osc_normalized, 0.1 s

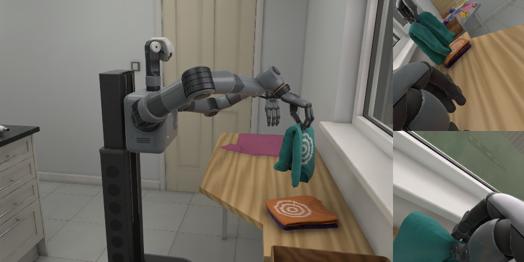R 662 -108 308, 13 -4 -99, 95 -28 14, 0, tips 17 46 120, 25 58 125, 6 58 124, -13 52 121. L 569 373 197, 2 -18 -98, -12 98 -18, 36, tips 16 -21 123, 26 -73 125, 6 -73 124, -15 -73 121. Base. Camera 476 -1389 614, -16 95 -26, 99 17 0

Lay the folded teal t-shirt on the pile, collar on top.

[0.029, -0.045, 0.004, -0.006, -0.023, 0.063, 1.00, 0.000, 0.000, 0.000, 0.000, 0.000, 0.000, 0.000, 0.000, 0.000, 0.000, 0.000, 0.000, -0.002, 0.003, 0.003, 0.000, 0.000, 0.000, 0.26, 0.000, 0.000, 0.000, 0.000, 0.000, 0.000, 0.000, 0.000, 0.000, 0.000, 0.000, 0.000, 0.000, 0.000, 0.000]
